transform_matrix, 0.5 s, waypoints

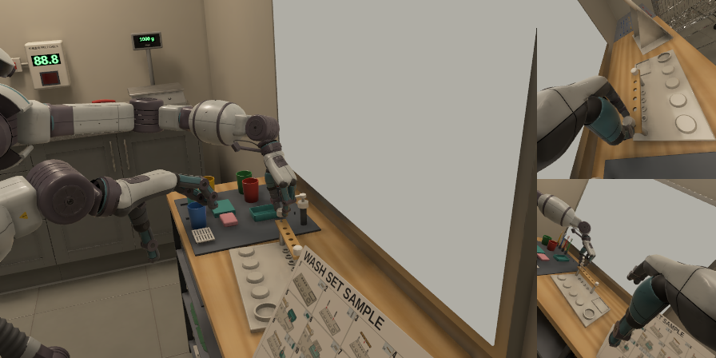R 568 -373 349, 39 25 -88, 75 46 47, 119, tips 21 -14 152, 30 130 154, 6 130 155. L 849 107 136, -1 0 -100, -41 91 1, 9, tips 21 -37 153, 23 -78 155, 9 -56 79. Base. Camera 613 -1239 762, 14 92 -36, 98 -17 -5
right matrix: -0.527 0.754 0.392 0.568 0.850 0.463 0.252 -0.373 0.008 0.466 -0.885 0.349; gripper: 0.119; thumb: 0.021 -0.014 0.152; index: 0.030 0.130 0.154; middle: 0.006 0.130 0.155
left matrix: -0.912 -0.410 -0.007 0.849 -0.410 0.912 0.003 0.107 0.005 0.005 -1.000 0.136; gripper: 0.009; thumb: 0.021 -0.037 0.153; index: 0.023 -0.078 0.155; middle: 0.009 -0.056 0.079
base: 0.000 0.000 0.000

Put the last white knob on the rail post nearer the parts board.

right matrix: -0.527 0.754 0.392 0.568 0.850 0.463 0.252 -0.373 0.009 0.466 -0.885 0.349
left matrix: -0.912 -0.410 0.005 0.848 -0.410 0.912 -0.003 0.107 -0.003 -0.005 -1.000 0.130; gripper: 0.000; thumb: 0.022 -0.049 0.149; index: 0.025 -0.065 0.151
